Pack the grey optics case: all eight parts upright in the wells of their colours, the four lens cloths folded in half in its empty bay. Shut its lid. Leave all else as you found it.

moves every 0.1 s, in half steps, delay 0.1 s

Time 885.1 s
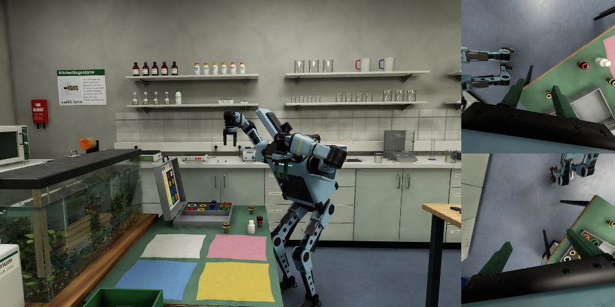C507 R501550799500600499558499419110e545518860 L573583665500600500418500442055e633549621

B497518479
B498516481
B498513484
B498511487
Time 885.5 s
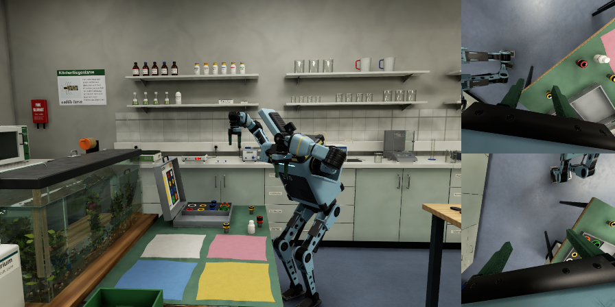C507 R509550801500600499553499415110e555518859 L572583663500600500415500448055e629549616

B498508491
B499506494
B499503496
hold
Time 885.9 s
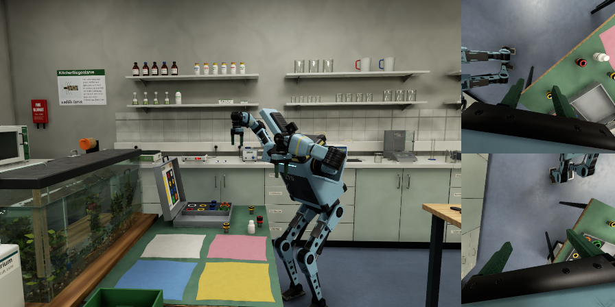C507 R513549802500600499551499414110e560518859 L572583662500600500414500450055e628549614

B501502499
B502505497
B503508495
B504510493
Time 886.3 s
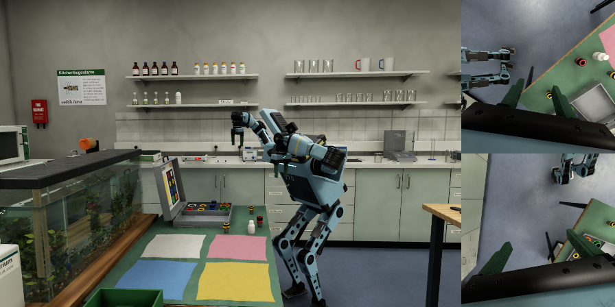C507 R513550802500600499550499413110e561518858 L572583661500600500413500450055e627549612

B505512492
B506515490
B507518488
B508520487
